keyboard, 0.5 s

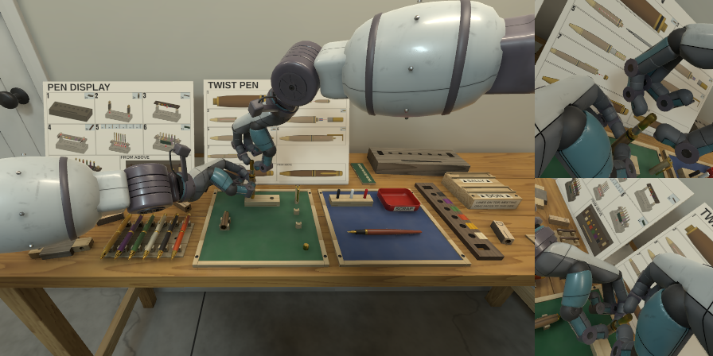R -33 309 540, 2 100 0, -65 1 76, 8, tips 24 38 133, 26 78 135, 9 55 93. L -32 364 541, 91 40 7, 12 -10 -99, 1, tips 25 -42 133, 28 -71 136, 9 -56 79. Base. Head 0 32. Camera 419, 0 54 84, 100 0 0

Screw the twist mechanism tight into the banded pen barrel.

R> a2 q38 L> x1
